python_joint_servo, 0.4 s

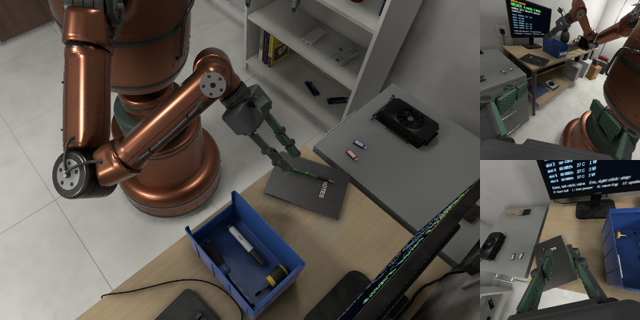R joints 2 58 24 131 -138 92 44, 506 -474 186, 65 -27 -71, -42 -91 -4, 34. L joints 24 46 -7 124 112 -78 131, 452 93 197, -15 -91 -39, -98 18 -4, 138. Torso joints 336. Camera 428 -931 857, -4 55 -84, 100 7 0
right.servo_j([0.027, 1.014, 0.419, 2.288, -2.414, 1.608, 0.762])
right.gripper.move(0.034)
left.servo_j([0.416, 0.800, -0.122, 2.172, 1.956, -1.367, 2.289])
left.gripper.move(0.138)
torso.move(0.336)

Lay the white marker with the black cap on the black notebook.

right.servo_j([-0.304, 0.934, 0.757, 2.296, -2.308, 1.469, 0.625])
left.servo_j([0.417, 0.801, -0.123, 2.173, 1.955, -1.367, 2.290])
